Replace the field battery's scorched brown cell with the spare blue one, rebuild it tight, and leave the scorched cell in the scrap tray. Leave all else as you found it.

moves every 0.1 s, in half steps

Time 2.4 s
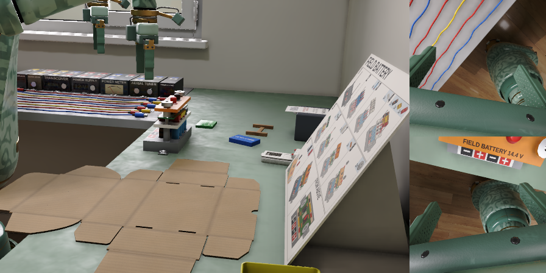C515 R461545555499600500531500405110e467484483 L418539621499600500531501405110e347473631

R501464474500500500460
R504466453500500500460
R507478429500500500474
R509490412
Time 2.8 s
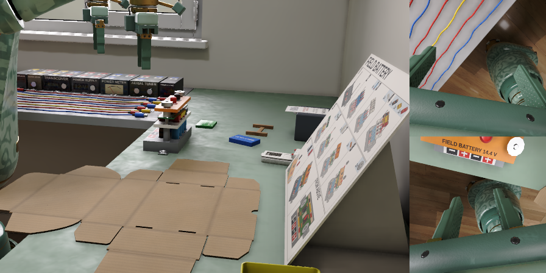C515 R462539543500600500531500405043e470480473 L418539621499600500531500405110e347473631

R510498402
R508500398
R509500396
R509498396
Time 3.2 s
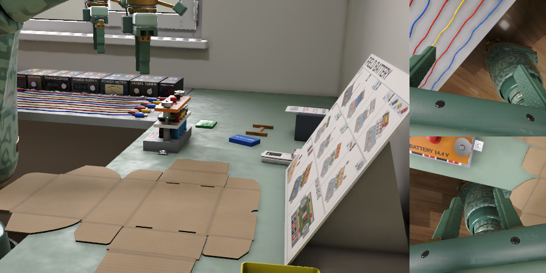C515 R464539521500600501531501405043e474478452 L418539621499600500531500405110e347473631

R509500396
R509500399
R508500406
R508500416
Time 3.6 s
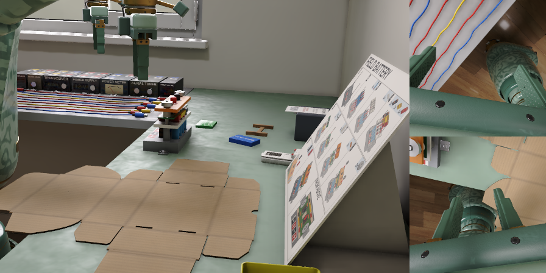C515 R466539500500600501531501405043e472479430 L418539621499600500531500405110e347473631

R508500437
R505500459
R502500480
hold
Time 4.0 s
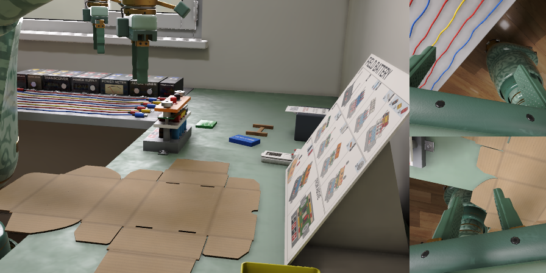C515 R467539492500600500531500405043e469480420 L418539621499600500531501405110e347473631

hold
hold
L500500500499502499500
L500502500496506496500
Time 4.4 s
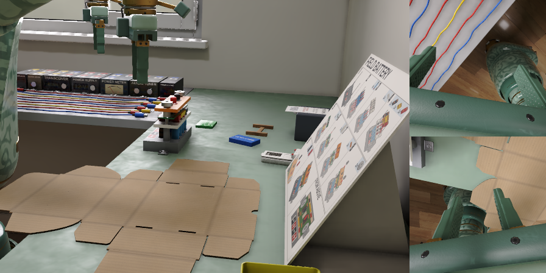C515 R467539492500600500531500405043e469480420 L418539621500600500531500405110e347474631

L503504503491510495500
L504506504487518491500e487536512
L509510502482526487500
R499498499 L514514496479532481500
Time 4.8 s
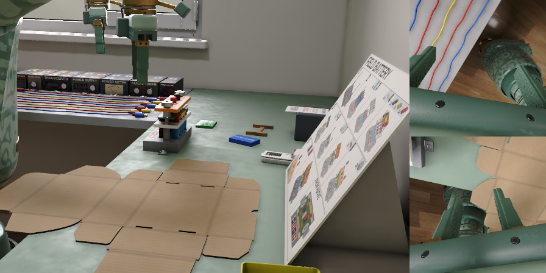C515 R467539492500600500531500405043e469480420 L420541621507599487514486402110e344482634

L522518490476540476500
L533520481474548472500
L545520470474558466500
L557518457476566460500
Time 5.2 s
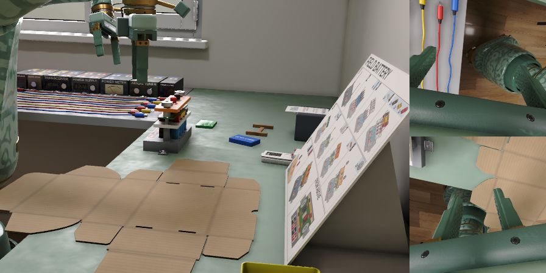C515 R467539492500600500531500405043e469480420 L428545616519591462470469410110e345501639

L567514442479574455500e557604514
L578506427481580449500e577586507
L587494408484586443500e599574500
L587486393489592440500e617564491
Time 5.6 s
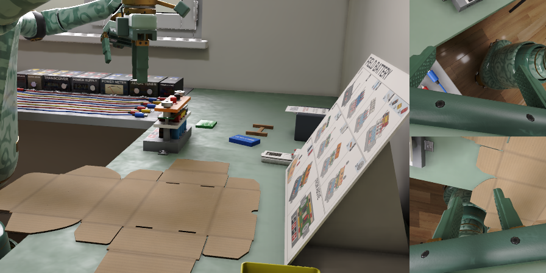C515 R467538492500600500531500405043e469480420 L445546598519575437414482452110e362522640

L582478386496596435500e628542482
L575474385505598435500e634520472
L564478394515600435500e635500462
L556488413526602438500e630484452
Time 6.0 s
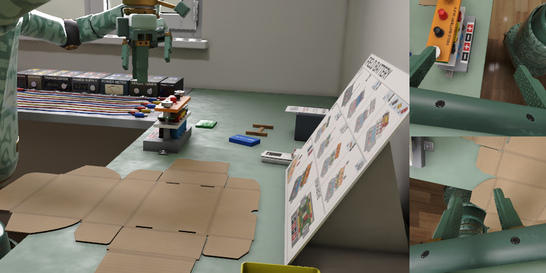C515 R467539492500600500531500405043e469480420 L460542577504572431404522517110e392527634

L553496437535604440500e619470447
L551500460542602444500e606460444
L551502481547596450500e587458444
L549496496550588459500e573456445
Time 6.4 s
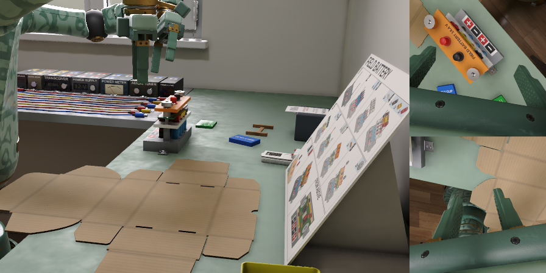C515 R467539492500600500531500405043e469480420 L473542567493592462468534589110e415519621

L546490506548578467500e561456447
L543486512542568476500e547462453
L536484511537554482500e534468461
L527486508528538487500
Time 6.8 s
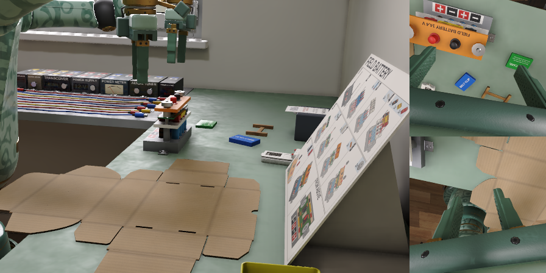C515 R467539492500600500531500405043e469480420 L481539568497600492514509599110e426510611

L517488507518524492500
L507492504508512497500
hold
hold
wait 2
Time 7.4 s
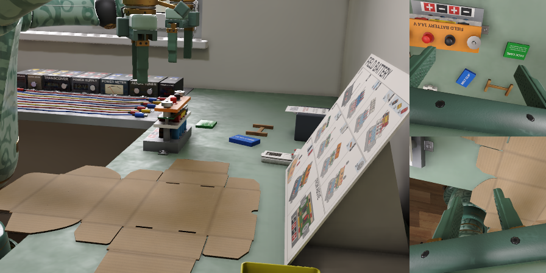C515 R467539492500600500531500405043e469480420 L483537569500600500526500597110e428508608

hold
L497500500
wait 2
L499498499
hold
L499498499500512500460
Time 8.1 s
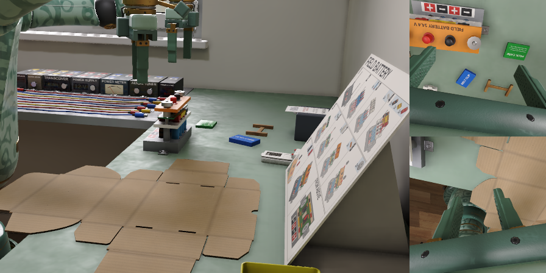C515 R467539492500600500531500405043e469480420 L483537569500600500527500596110e428508608

L499498499500536500460e497490503
L499498499500562500460e495480506
L499498501501584499473e495482506
L499498501500586497500e495488506
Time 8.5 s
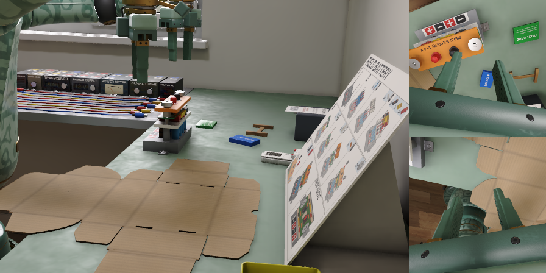C515 R467539492500600500531500405043e469480420 L483537569500600500564500577044e427506609

L500500500499572499500
L500498500500548500500
L499500499500522500500
L499500499500506500500
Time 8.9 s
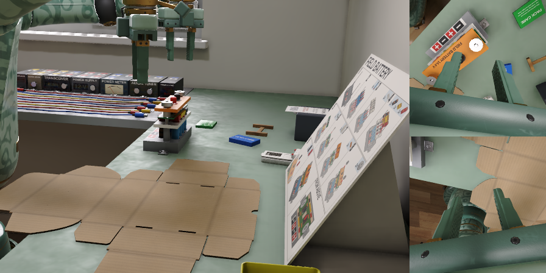C515 R467539492500600500531500405043e469480420 L483538569500600500588500547044e428506609

hold
hold
L499504499500504500500
L499512499500512500500
L500524497500520500500
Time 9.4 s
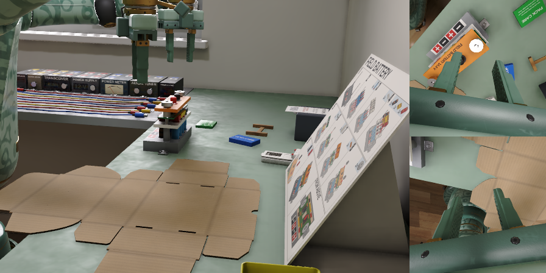C515 R467539492500600500531500405043e469480420 L483538569500600500589500545044e428508609

L500534497501528499500
L500540497501534499500
L501542496500534500500
L500538494500530500500
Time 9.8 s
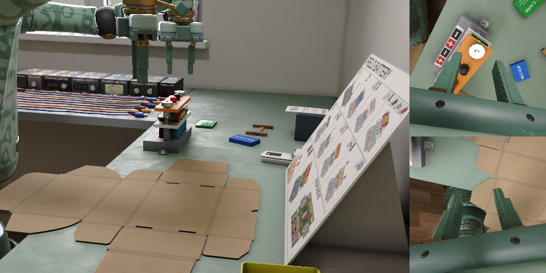C515 R467539492500600500531500405043e469480420 L483547568500600500598500521044e428517608

L498534496501526499500
L500536497501520499500
L500538500500512500500
L500538500
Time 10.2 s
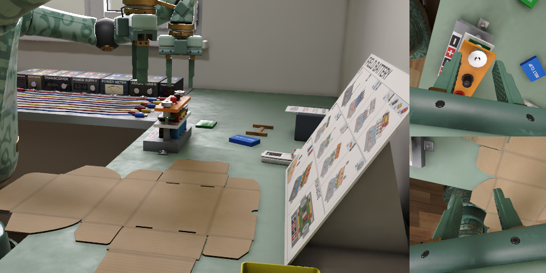C515 R467539492500600500531500405043e469480420 L484555567500600500600500507044e427525606

L499532499
L499518499
hold
hold
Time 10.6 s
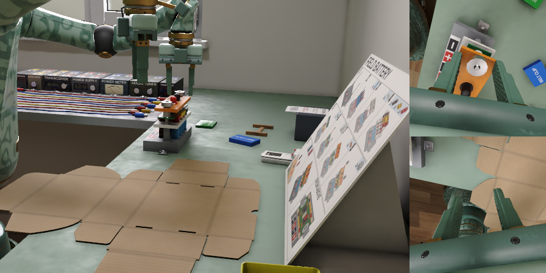C515 R467539492500600500531500405043e469480420 L484560567500600500600500506044e427529605

L499498499500500500460
L499498499500500500460
L500498500500500500473
hold
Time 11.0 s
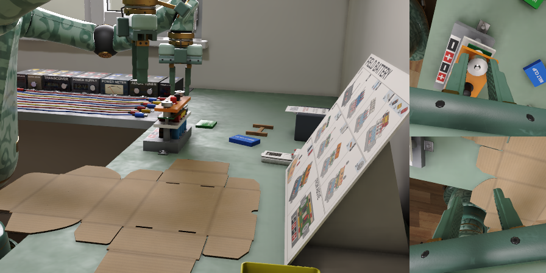C515 R467539492500600500531500405043e469480420 L484560567500600500600500506026e427529605

R500500500500504500500 L500498500500496500500
R500500500500528500500 L500498500500476500500
R499500499500556500500 L500498500500452500500
R499498499501582499500 L500498500500424500500
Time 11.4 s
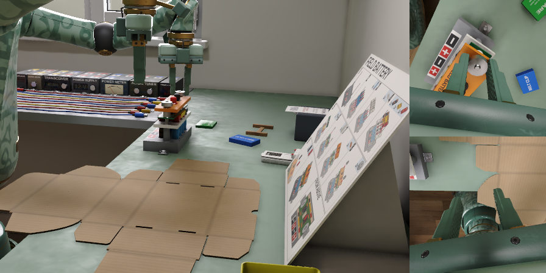C515 R467539492500600500502500400043e469481420 L483560567500600500595500531025e427527606

R500498500501600499500 L500498500500402500500
R500500500500608500500 L500498500500392500500
R500500500500610500500 L501498501500390500500
R500500500500610500500 L501498501499388501500e501472508
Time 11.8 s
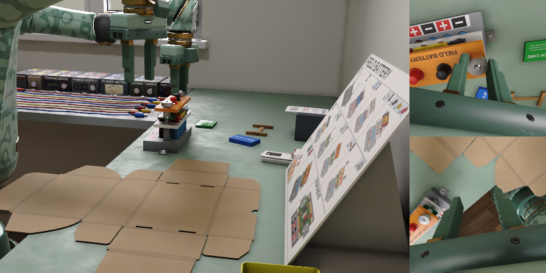C515 R467538492500600500429500430043e470483420 L483560567500600500545500590025e426521609

R500500500500610500500 L501498501499388501500
R500500500500610500500 L503498503499390501500
R501500501501610499500 L503498503500390500500
R500500500501610499500 L503498503500388500500
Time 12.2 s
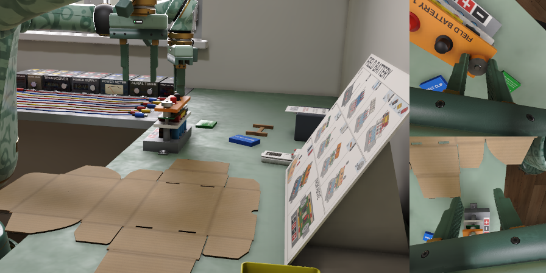C515 R467539492500600500400500495043e471486420 L483560567500600500474500597025e426514611

R500500500501612501500 L503498503499388501500
R500500500501610501500 L502498504499390501500
R501500501500610500500 L503498505501390501500
R499500501500610500500e503508503 L502498504501388501500
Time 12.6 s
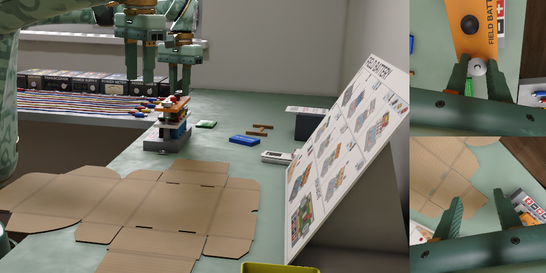C515 R467539492500600500437500578043e472489420 L483560567500600500407500537025e426508611

R499498501500610500500 L502498504501388501500
R500500500500610500500 L500498506501390501500
R500500500500610500500 L500498506500390503500
R499498501500610500500 L500498506500390503500
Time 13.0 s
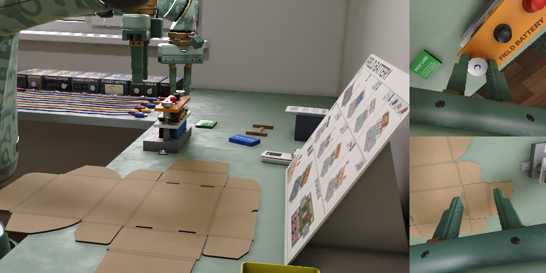C515 R467539492500600500515500599043e472492420 L484560567500600500410500457025e426501611

R499500501500610500500 L499498504500388503500
R499500501500610500500 L499498504500388503500
R499500501500610500500 L497498503500390503500
R497498500500610500500 L497498503500390503500
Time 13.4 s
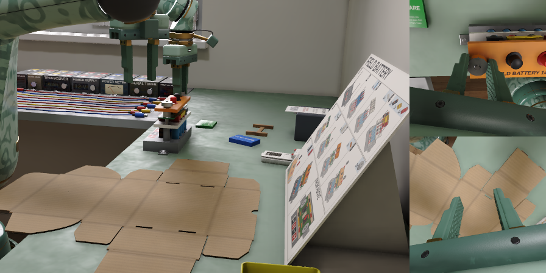C515 R467539492500600500583500555043e474496421 L484560567501600501471501404025e425494610

R499498499500606500500e503512503 L497498503497390503500
R499500499500592500500 L496498502497390503500
R499500501500572500500 L496498502499390501500
R499498501500540500500 L497498500499390501500
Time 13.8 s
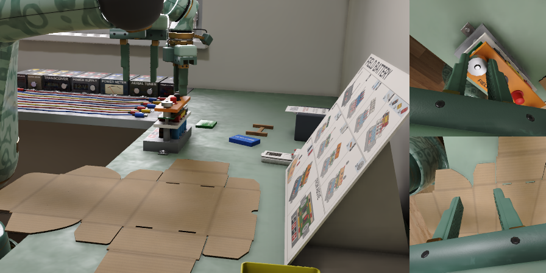C515 R467539492500600500600500497043e474498422 L484560567501600501551500414025e425487607

L497498500499390501500
L499498499499390501500
R499500499 L499498499497390503500e501480487
L499498499499390501500
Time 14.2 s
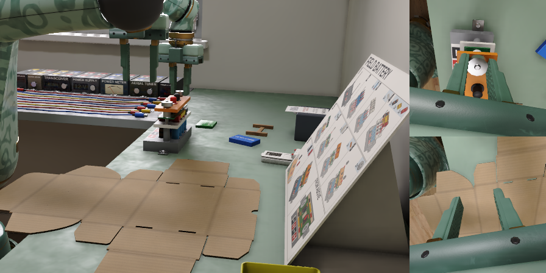C515 R467539492500600500600500495043e474499422 L483560568500600501595500470025e425481604

L500498497499392501500
L500498497499400501500
L500498497500414500500e500468473
L501498499500448500500
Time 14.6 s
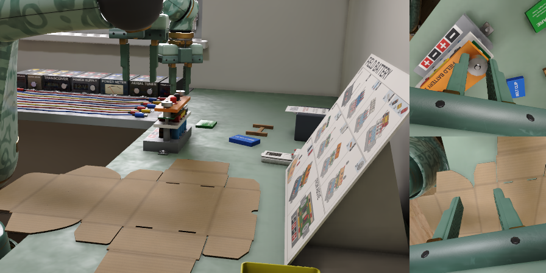C515 R467539492500600500600500495043e474499422 L483560568500600501589500547025e425475599

hold
hold
L503498497500540500519
L503498497500582500500e500522518
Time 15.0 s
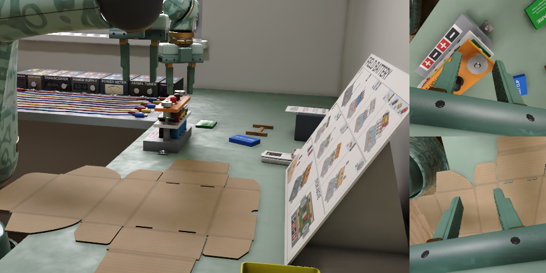C515 R467539492500600500600500495043e474499422 L484560567500600500595500531044e425475599

L500500500500602500500
Re500500500 L497498500500608500500e499546534
L499498501501610499500
L499500501500610497500
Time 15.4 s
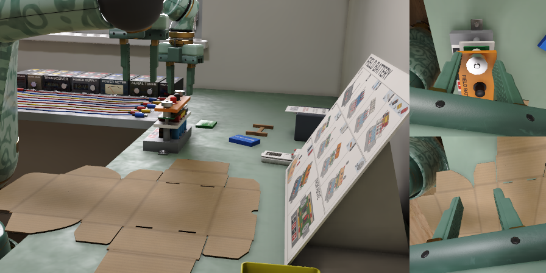C515 R467539492500600500600500495043e474499422 L484559567500600500592500461044e425484605

L499498499500610500500
L499498501501610499500
L499498501501610499500
L497500500501610499500
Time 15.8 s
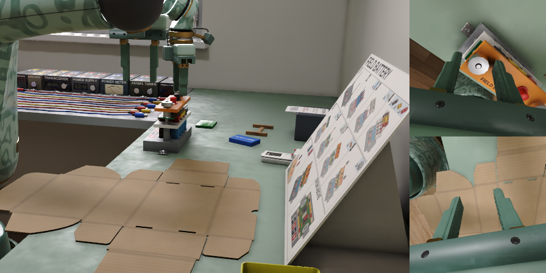C515 R467539492500600500600500495043e474499422 L484559567500600500524500403044e425491609

L499500499500610500500
L499498499500610500500
L500498500501610499500
L500498500501610499500
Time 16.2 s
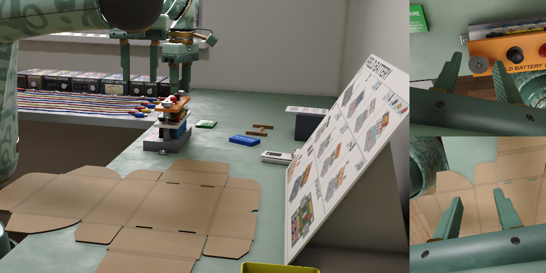C515 R467539492500600500600500495043e474499422 L484559567500600500444500417044e426499611

L499500499501610499500
L499500499501610499500
L497498500501610499500
L497498500500606500500
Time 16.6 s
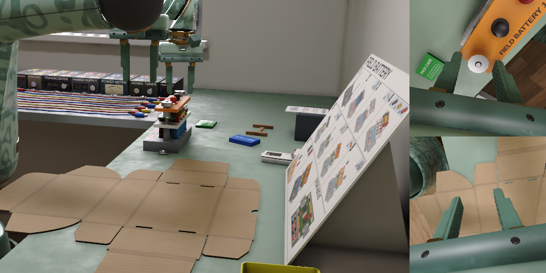C515 R467539492500600500600500495043e474499422 L483559567500600500401500486044e426506611

L499498499500590500500
L500500500501566499500
L500500500501536499500
L499498499500512500500
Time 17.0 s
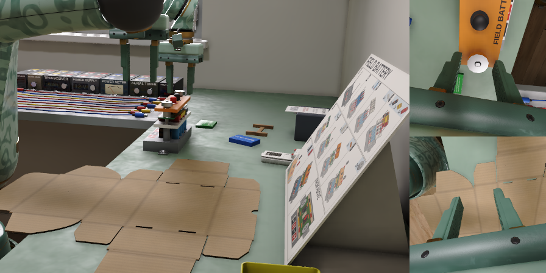C515 R467539492500600500600500495043e474499422 L484559567500600500404500527044e426510611

L499498499
L500498500500500500460
L500500500500500500460
L499498499500498500460
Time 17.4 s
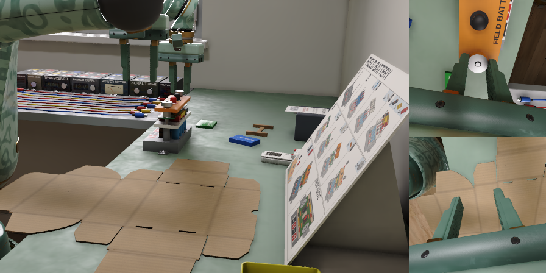C515 R467539492500600500600500495043e474499422 L484559567500600500404500527025e426510611

L499498499500498500490
L499498499500494500490
L499498499500468500490
L499498499500436500500
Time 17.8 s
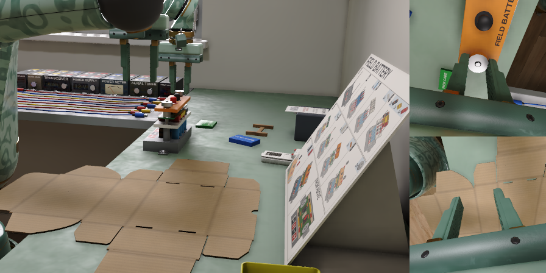C515 R467539492500600500600500495043e474499422 L484559567500600500401500517025e426509611

L499498499500412500500
L499498499500398500500
L500498500499392501500
L500498500499390501500
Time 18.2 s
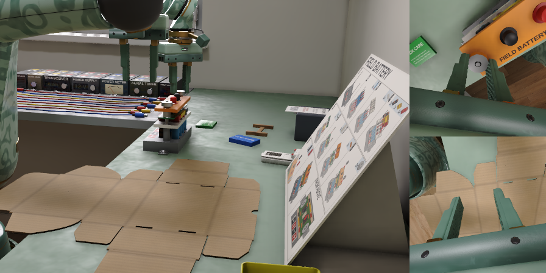C515 R467539492500600500600500495043e474499422 L483559567500600500422500438025e426503611

L501498499499388501500
L501498499499388501500
L501498499499390501500
L501498499499390501500
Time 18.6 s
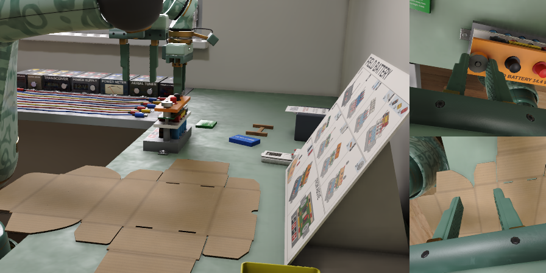C515 R467539492500600500600500495043e474499422 L483559567500600501493501400025e425496610

L503498500499390501500
L503498500499390501500
L503498500500388500500
L501498501500388500500
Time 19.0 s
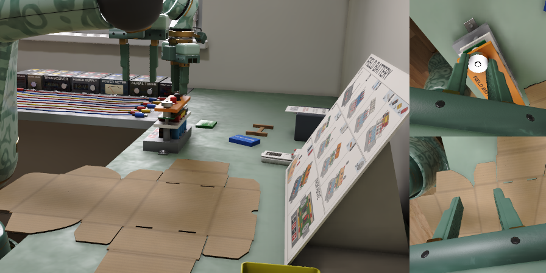C515 R467539492500600500600500495043e474499422 L483559567500600500570500429025e425489608

L501498501500390500500
L501498501500390500500e499460480
L501500501500390500500
L501500501500392500500
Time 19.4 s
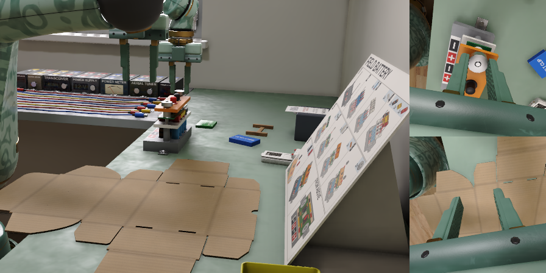C515 R467539492500600500600500495043e474499422 L483559567500600500600500503025e425481604

L500500500499404501500
L500500500499422501500e501460466
L499500501500454500500
L499500501501484501500
